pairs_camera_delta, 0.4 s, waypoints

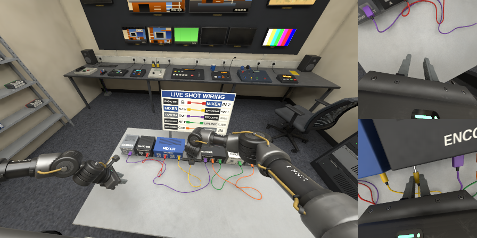R 79 283 783, 2 62 78, 100 7 -7, 13. L -301 321 641, 27 52 81, 70 47 -53, 32. Base. Camera 799, 0 -74 -67

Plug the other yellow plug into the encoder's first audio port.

R: position x=+1 y=-4 z=+6 rotation rx=+0.0 ry=-0.1 rz=+0.0 grip=-13 | L: position x=+0 y=+0 z=+0 | base forward=+0 left=+0 turn_left=+0.0
